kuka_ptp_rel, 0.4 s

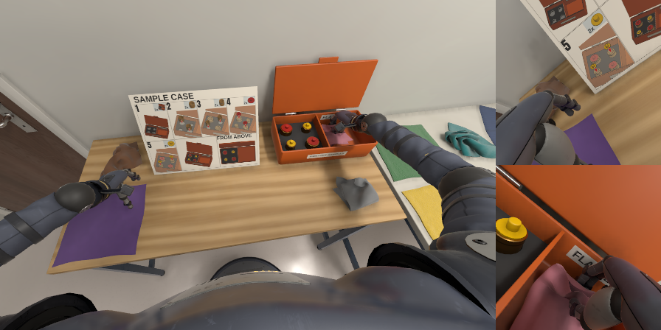R joints 40 52 -54 60 63 -23 6, 643 -465 883, 17 0 -99, 99 0 17, 5, tips 17 42 120, 23 62 124, 6 62 123, -10 41 63, -22 39 57. L joints 9 70 -41 114 27 -46 54, 450 348 907, 0 0 -100, -100 0 0, 90, tips 15 6 124, 24 -100 126, 6 -99 126, -10 -41 66, -21 -39 59. Torso joints 829. Base. Head -8 58. Camera 119 -10 1526, 52 -7 -85, -14 -99 0

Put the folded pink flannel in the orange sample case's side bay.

R: PTP_REL {A1 0.21, A2 0.08, A3 0.05, A4 0.12, A5 0.04, A6 -0.33, A7 0.00}
R: GRIP(30.5)
R: SET_ring({ring_x 0.0, ring_y -1.0, ring_z -0.1})
R: SET_little({little_x 1.0, little_y -1.0, little_z -0.2})
L: PTP_REL {A1 0.11, A2 -0.11, A3 -0.04, A4 -0.10, A5 0.07, A6 -0.07, A7 -0.12}
L: GRIP(90.1)
